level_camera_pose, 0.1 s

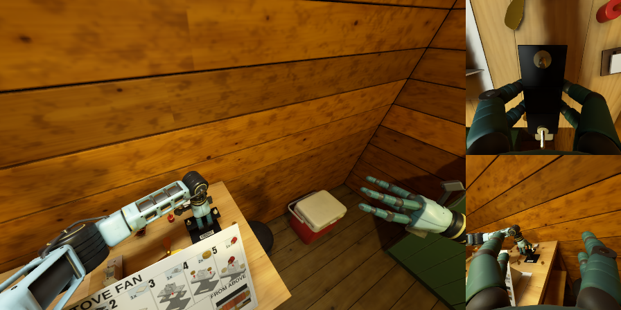R 353 343 275, -76 7 65, 62 37 69, 112, tips 19 -66 131, 19 66 131, -19 66 131, -19 -66 131. L -125 634 367, 0 100 0, -45 0 89, 32, tips 19 23 129, 19 -25 130, -19 -25 130, -19 24 130. Base. Camera 713, 0 62 78, 100 0 0
R588586319424507565562537569112t500500500i500500500m500500500r500500500 L469659342500600500455500589032t500500500i500500500m500500500r500500500 B500500500

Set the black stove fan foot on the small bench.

L469658342500600500455500589017t500469485i500546471m500547471r500455472
